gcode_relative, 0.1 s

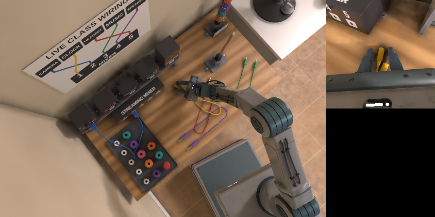R 681 136 15, 56 53 -64, 69 -73 0, 31. Camera 456 333 1206, 13 -7 -99, -45 -89 0

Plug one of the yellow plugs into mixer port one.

G91 G1 X0.1 Y0.0 Z0.0 A0.0 B0.3 C0.0 S0.0
